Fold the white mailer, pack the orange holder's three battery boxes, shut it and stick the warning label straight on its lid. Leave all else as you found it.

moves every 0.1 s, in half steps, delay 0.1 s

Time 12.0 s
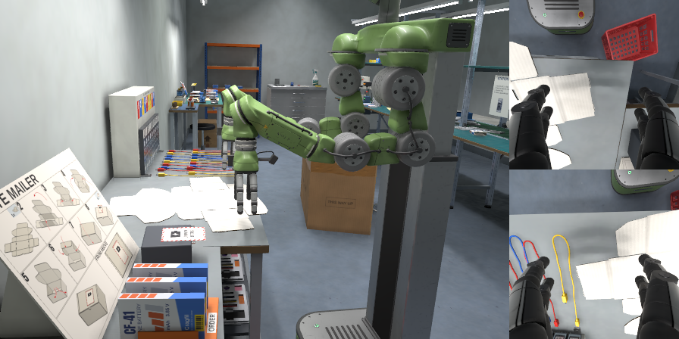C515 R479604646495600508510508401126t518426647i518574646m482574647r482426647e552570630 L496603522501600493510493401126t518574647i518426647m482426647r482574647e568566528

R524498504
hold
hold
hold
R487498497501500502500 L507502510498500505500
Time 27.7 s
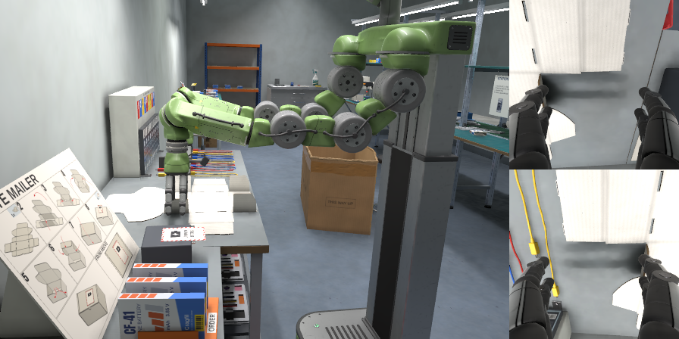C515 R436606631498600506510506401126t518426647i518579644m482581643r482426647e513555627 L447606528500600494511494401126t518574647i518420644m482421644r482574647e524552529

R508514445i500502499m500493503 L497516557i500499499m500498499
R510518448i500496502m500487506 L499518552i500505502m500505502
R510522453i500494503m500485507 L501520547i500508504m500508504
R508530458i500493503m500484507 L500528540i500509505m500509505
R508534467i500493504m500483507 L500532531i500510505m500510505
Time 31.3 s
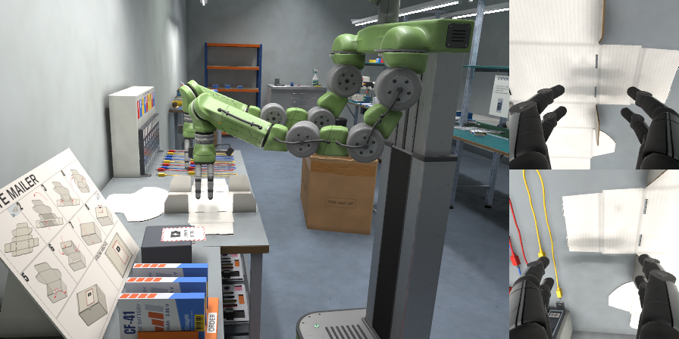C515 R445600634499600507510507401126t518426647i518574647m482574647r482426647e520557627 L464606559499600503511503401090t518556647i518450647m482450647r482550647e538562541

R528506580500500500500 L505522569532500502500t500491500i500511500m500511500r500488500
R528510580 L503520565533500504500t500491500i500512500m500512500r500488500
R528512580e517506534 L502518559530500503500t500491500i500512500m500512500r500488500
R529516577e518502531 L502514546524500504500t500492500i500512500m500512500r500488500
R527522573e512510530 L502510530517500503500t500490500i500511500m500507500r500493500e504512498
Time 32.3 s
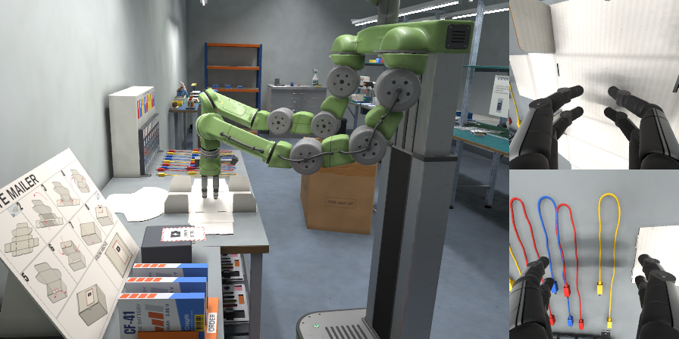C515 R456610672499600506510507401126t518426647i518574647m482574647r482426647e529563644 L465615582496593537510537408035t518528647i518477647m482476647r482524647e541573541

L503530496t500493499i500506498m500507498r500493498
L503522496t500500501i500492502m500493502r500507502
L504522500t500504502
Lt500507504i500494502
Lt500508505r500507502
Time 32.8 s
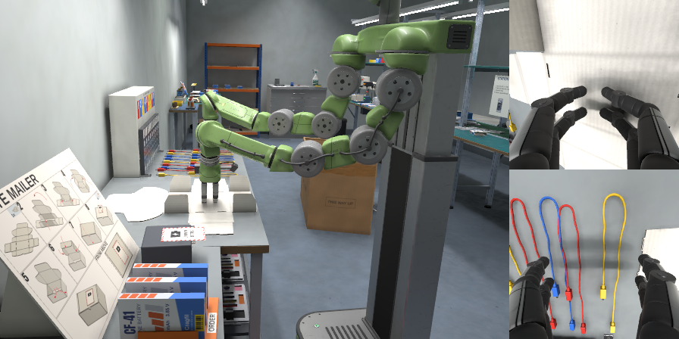C515 R457612673499600507510507401126t518426647i518574647m482574647r482426647e529564644 L465620582496593537510537408022t519518643i518480646m482480646r482517645e542575541

Lt500509504r500508502
L504520503t500510505r500508502
Lt500511504r500509502
Lt499512505r500509502
R498500501 Lr500509502
R496500500 Lt499513505r500509503
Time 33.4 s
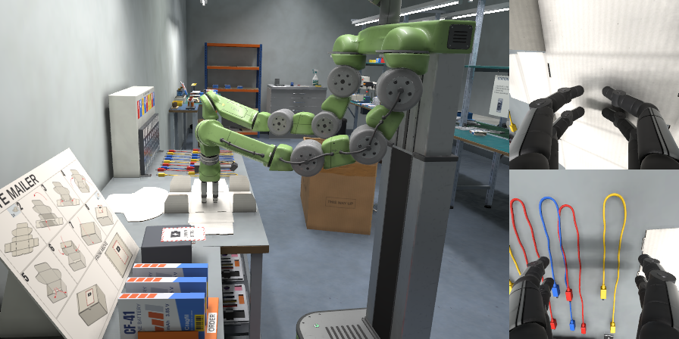C515 R457612673499600507510507401126t518426647i518574647m482574647r482426647e529564644 L465619582496593537510537408026t519519645i518477647m482478646r482521646e541575541

Lt499514504r500509503
hold
Lt499514504
L504526500t499515504
R499512498
R497536499 Lt499516503r500508502
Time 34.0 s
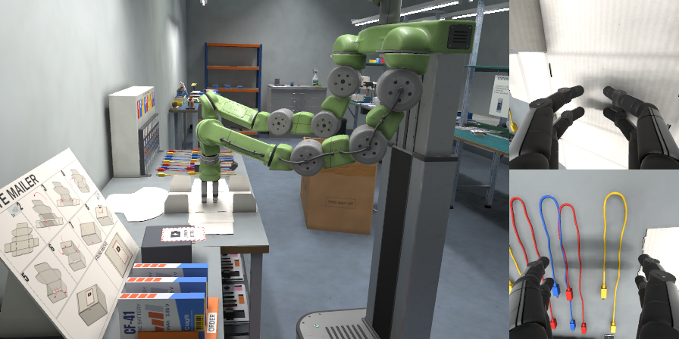C515 R456612673499600507510507401126t518426647i518574647m482574647r482426647e528564644 L465619582496593537510537408028t519520646i518477647m482478646r482523646e541574542

R496548497
R497542495 Lt499516503
R499526489 Lt499516503r500508502
R501514484 Lt499516503
R502508481
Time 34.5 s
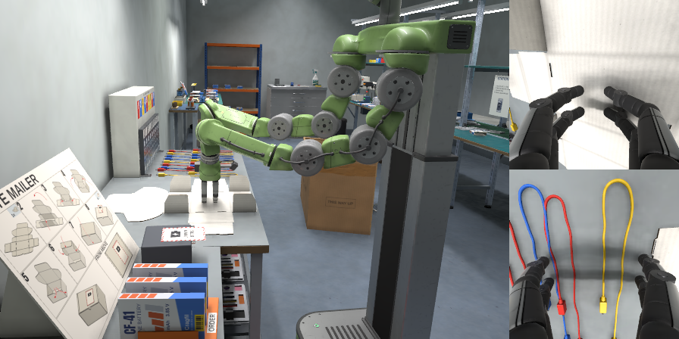C515 R456621672499600507510507401126t518426647i518573647m482573647r482426647e529568644 L465619582495593537510537408029t519522646i518477647m482478646r482524646e541575542

R502508481
R502508486i500502499 Lt499516504r500507503
R502508490
Ri500504498m500505498
R501504493m500506497
R500498491i500505498m500507497
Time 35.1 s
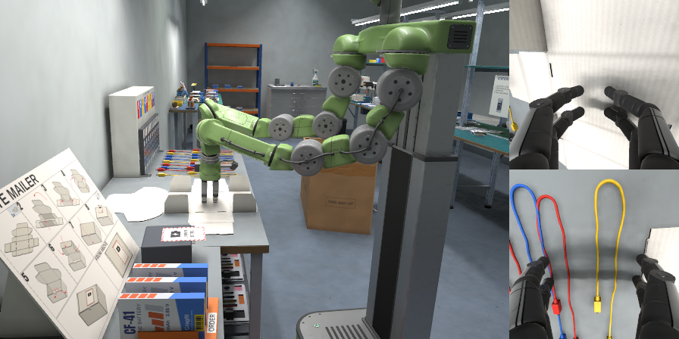C515 R456621670498600506510506401126t518426647i518571648m482570648r482426647e529569643 L465619582495593537510537408029t519522646i518477647m482478646r482524647e541575542

R502488490i500506497m500508497 Lr500506502
R501478488i500508497m500510496 Lt499515503
R500472487m500511496
R501472484i500510496m500512495
R501470479m500513495
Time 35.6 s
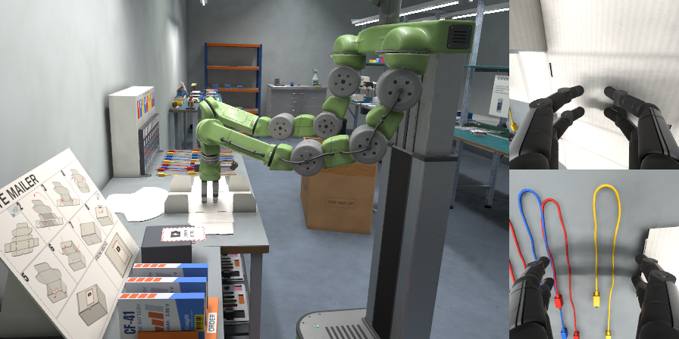C515 R456617669499600507510508401126t518426647i518570648m482569648r482426647e530567642 L465619582495593537510537408029t519522646i518477647m482478646r482524646e541575542

R503468470i500511495m500514494
R504466454i500512495m500515494
R507474438i500514495m500517493 Lr500505503
R507488425i500517494m500521492
R509508415i500521492m500525490 Lt499514503
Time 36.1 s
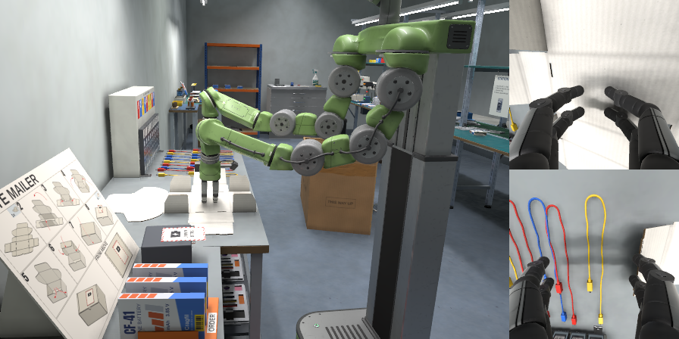C515 R457607663498600508510508401122t518426647i518564649m482563650r482426647e530563639 L465619583495593536510537408030t518522646i518477647m482478646r482524647e541575542

R509528411i500525490m500528488 Lt499512503
R509554411i500530488m500533486 Lt499511503r500504501
R492506502502500499500t500501500i500526489m500527487r500501500 L492506497500500500500t500510503 B500500500
Ri500501499m500499500 Lt500511503r500505501
Ri500490505m500491505
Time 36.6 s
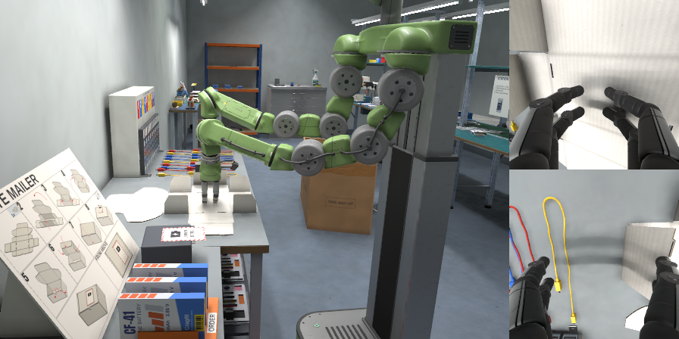C515 R458605649498600503511503401126t518426647i518593637m482595635r482427647e531564635 L465619581496593536510537407030t518523646i518477647m482478646r482523647e541574542

Ri500484508m500484509 Lt500508502r500502500
Ri500485507m500484508 Lt500506502r500500499
R502498495m500487506 L505510497502500499500t500504501r500497499
Lt500503501r500496499
Ri500497501 Lt500503501r500497499
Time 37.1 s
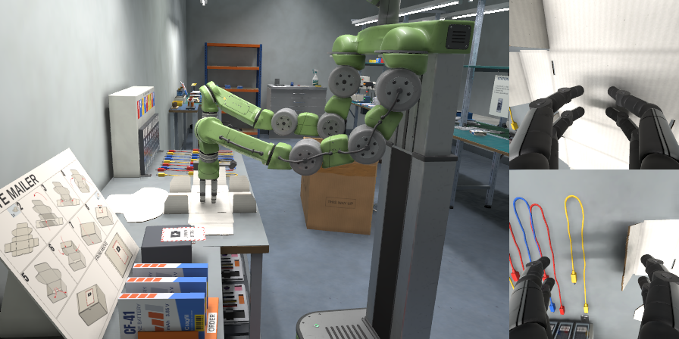C515 R457602654496600505511505401126t518427647i518575646m482576645r482427647e531562636 L464618582495593536509536407034t518527648i518477647m482478646r482526648e540574542

R504492512 L506512499t500502501
R504486527501500497500 L507514501503500501500t501501500
R503494552503500496500 L510522502t501501500
R502510575504502496500 L511528504504500498500t501501500
R502538557 L511530504t501502501
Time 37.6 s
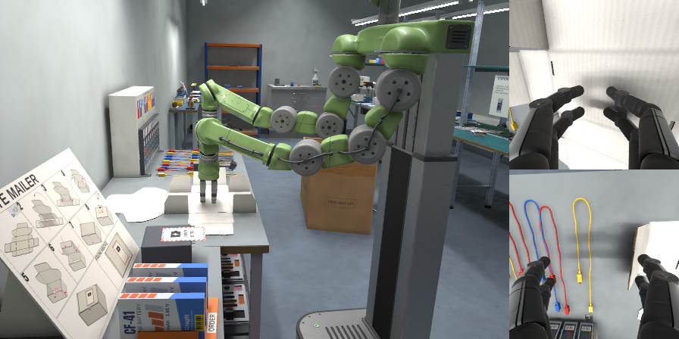C515 R457600659498600506511506401126t518427647i518573647m482573646r482427647e530560639 L464618582495593536509537407031t518524646i518477647m482477646r482523647e541574542

R500562513502500499500 L512532505504500498500t500505502
R504554471 Lt500501501i500505499m500505499r500496499
R506520445 L512530507t500498500i500510497m500509497r500492498
R507496434
R507490434 Li500504499m500503499r500499501
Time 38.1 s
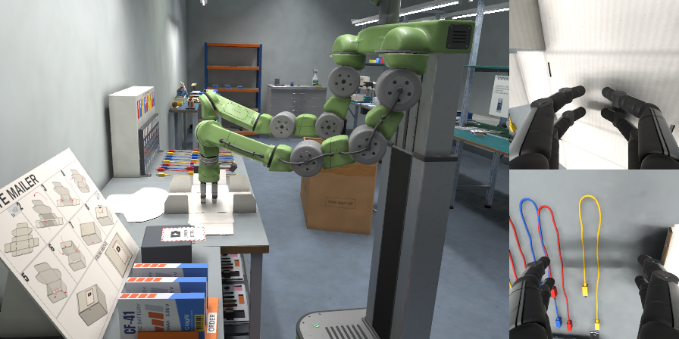C515 R458610661499600508510508401126t518427647i518572647m482573646r482427647e531566638 L464620582496593537509537408020t518517643i518481646m482481646r482517644e541575541

R507496434 Lt500506504i500498501m500498501r500504502
R506506437 Li500496502m500496502r500506503
R506516441 Lt500507504i500495501m500496501r500507502
R505524448 Lt500508504m500496501r500507503
R505524460 Li500497500
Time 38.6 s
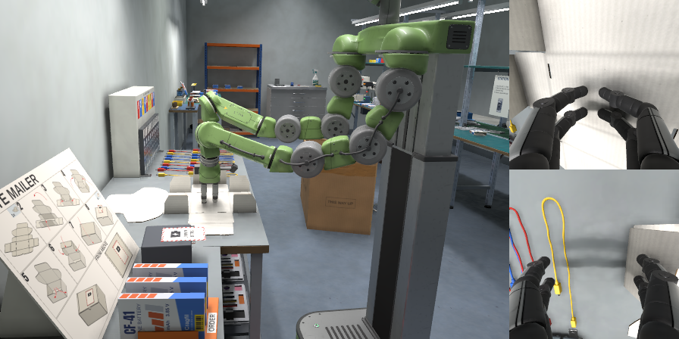C515 R460611644499600508510508401126t518427647i518571647m482571647r482427647e534568631 L465620582496593537509538408016t518514642i518482646m482482645r482514643e541575541

R505520473i500503499 Lr500507503
R503504483 Lt500508504m500498500
R502488486i500503499m500502499 Li500499500
R503468483i500503499
R502450481 Li500499501r500508503
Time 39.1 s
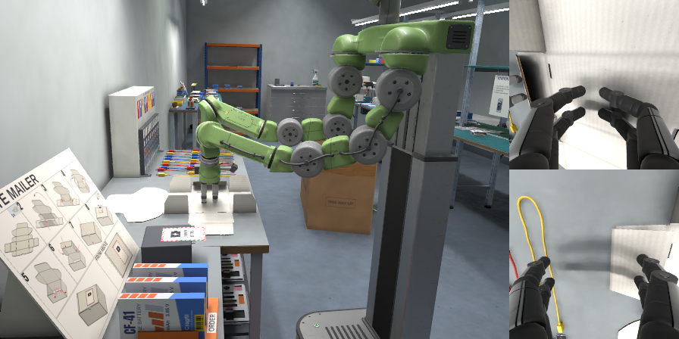C515 R460613637499600508510508401126t518427647i518572647m482572647r482427647e535570628 L465620582496593538509538408019t518514642i518479646m482479646r482514644e541575541

R501438484
R502434490i500502499e496444496 Le504510500
R501452497m500499500e497454499 Le504512500
R500478500i500499500 Lt500508504
hold
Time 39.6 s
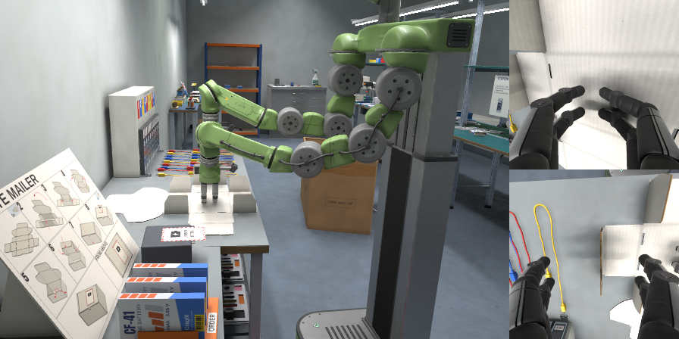C515 R461599633499600508510508401126t518427647i518574646m482573646r482427647e535560627 L465620582496592538509538408020t518514643i518478647m482478646r482515644e541576541

R500500500 Lm500500501
hold
hold
hold
hold
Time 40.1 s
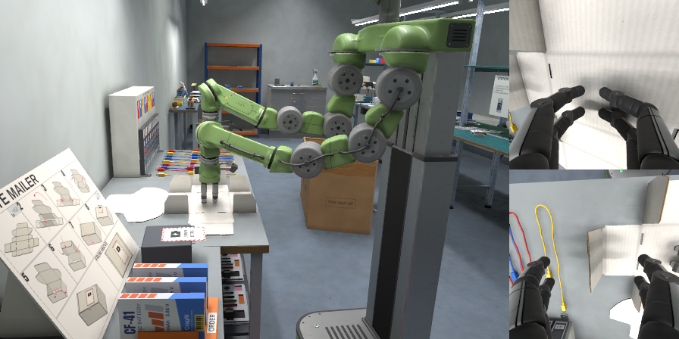C515 R461598633499600508510508401126t518427647i518573646m482572646r482427647e535559627 L465620582496593538509538408020t518514643i518478647m482478647r482515644e541576541

Re496508500
Re491522500 Le504504500
hold
Re491516500 Le506502499
hold
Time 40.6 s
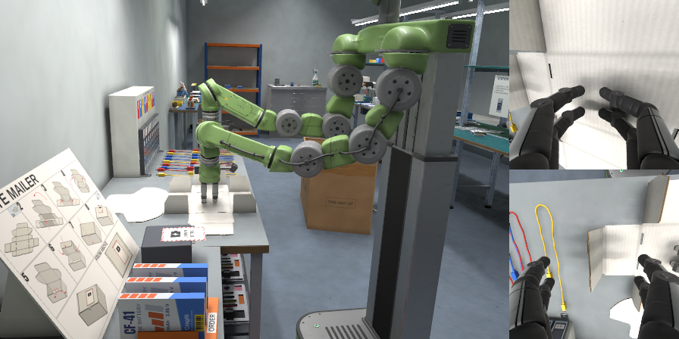C515 R461598633499600508510508401126t518427647i518573646m482572646r482427647e534562627 L465620582496593538509538408020t518514643i518478647m482478647r482515644e541575541

hold
hold
hold
R507500496500500504500t500503500i500496500m500496500r500503500
R515498490497500508500t500509500i500490500m500490500r500509500
R524498486497500513500t500512500i500487500m500487500r500511500e538518497
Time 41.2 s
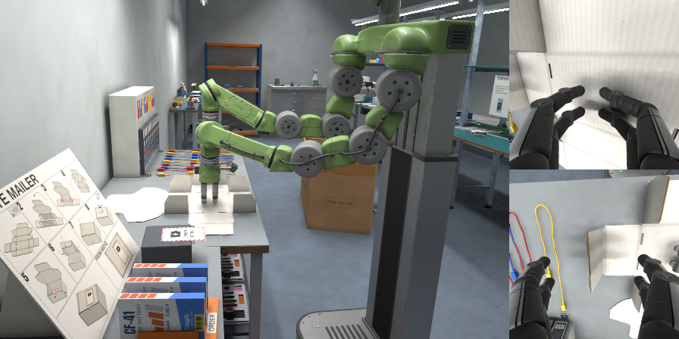C515 R461598633498600508510508401126t518428647i518572646m482571646r482428647e534564627 L465620582496592538509538408020t518514643i518478647m482478647r482515644e541575541

R529498481496500515500t500510500i500488500m500488500r500511500e549520496
R535498476496498520500t500507500i500488500m500488500r500511500
R539498474495498522500t500505500i500488500m500487500r500511500
R541498475494498523500t500505500i500488500m500488500r500511500
R543498474494500523500t500507500i500488500m500488500r500511500
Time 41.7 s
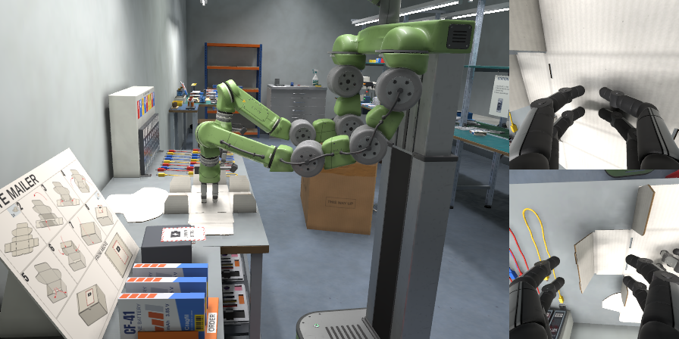C515 R469597628482598504510506401094t518442647i518553647m482552646r482445647e548573626 L465620582496592538509538408020t518514643i518478647m482478647r482515644e541575541

R544496472495500522500t500508500i500488500m500488500r500511500
R544498472495498522500t500509500i500488500m500488500r500511500
R542498472494498523500t500509500i500488500m500488500r500511500
R542498472494498523500t500509500i500488500m500488500r500512500
R544502471494500523500t500509500i500488500m500488500r500512500
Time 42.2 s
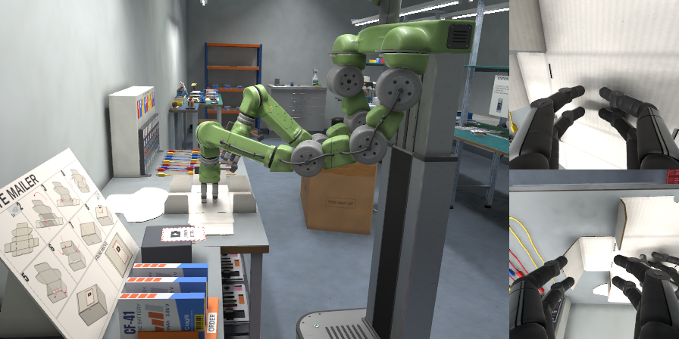C515 R480597620460592499510503401065t518454647i518535647m482534647r482462647e566585625 L465620582496592538509538408020t518514643i518478647m482478647r482515644e541575541

R546508471494500523500t500511500i500488500m500488500r500513500
R540512473495500518500t500512500i500488500m500489500r500513500
R532514480497498513500t500512500i500495500m500495500r500512500
R522518487497498508500t500513500i500495500m500496500r500506500
R513522491t500513500r500504500
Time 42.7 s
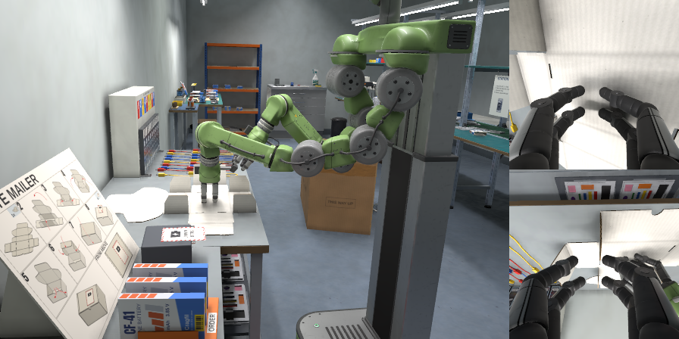C515 R490599613444582495510501401030t518473647i518519647m482518647r482481647e586595627 L465620582496592538509538408020t518514643i518478647m482478647r482515644e541575541

R506528495t500506498i500489497m500489497r500511496
R502530499t500502500i500499500m500499500r500502500
R498530501t500502500r500499500
R498528501
R498522501
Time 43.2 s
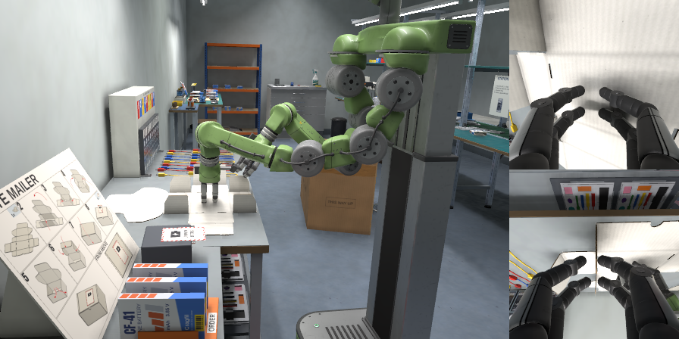C515 R491605612443582494511501401016t518482647i518514646m482514646r482486646e590597628 L465620582496592538509538408020t518514643i518478647m482478647r482515644e541575541

R498512501
R500506500
hold
hold
hold
